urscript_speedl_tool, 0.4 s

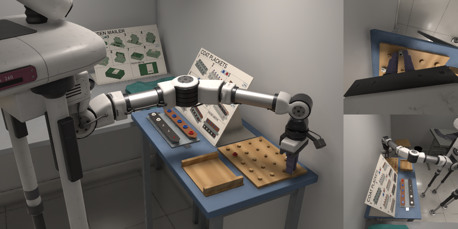R 386 712 988, 1 100 -1, -65 0 -76, 16. Camera 741, 0 46 89, 100 1 0

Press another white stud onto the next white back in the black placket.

speedl(in_tool([0.000, 0.000, 0.006, 0.00, 0.00, 0.00]), a=5)
rq_move(254)
